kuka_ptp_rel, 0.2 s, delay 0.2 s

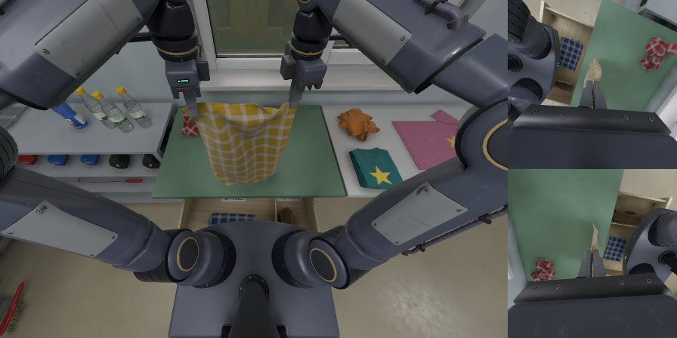R joints -21 17 15 75 -21 99 -71, 414 -104 1181, 2 0 -100, -97 -26 -2, 2. L joints 0 11 46 80 -28 111 -35, 349 139 1211, -1 11 -99, 97 25 2, 2. Torso joints 484. Base. Head 0 60. Camera 38 0 1481, 50 0 -87, 0 -100 0

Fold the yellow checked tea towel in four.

R: PTP_REL {A1 0.16, A2 1.85, A3 -0.26, A4 -2.45, A5 0.39, A6 3.21, A7 -0.52}
R: GRIP(0.0)
L: PTP_REL {A1 -3.67, A2 0.44, A3 -6.06, A4 -1.71, A5 2.59, A6 1.44, A7 -1.91}
L: GRIP(0.5)
